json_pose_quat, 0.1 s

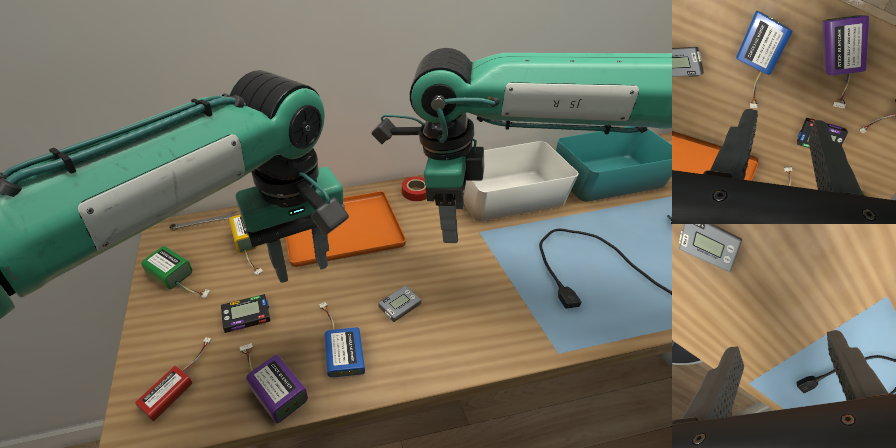R 649 -84 148, -10 -15 -98, 82 -57 0, 68. L 601 159 185, 0 0 -100, -9 100 0, 42. Camera 215 204 595, 72 -18 -67, -29 -95 -6
{"right": {"position": [0.649, -0.084, 0.148], "rotation": [0.041, 0.883, 0.461, -0.078], "gripper": 0.068}, "left": {"position": [0.601, 0.159, 0.185], "rotation": [0.002, 0.045, -0.999, 0.001], "gripper": 0.042}}

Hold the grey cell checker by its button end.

{"right": {"position": [0.648, -0.075, 0.139], "rotation": [0.032, 0.942, 0.321, -0.093]}, "left": {"position": [0.609, 0.152, 0.167], "rotation": [-0.001, 0.049, -0.999, -0.002]}}
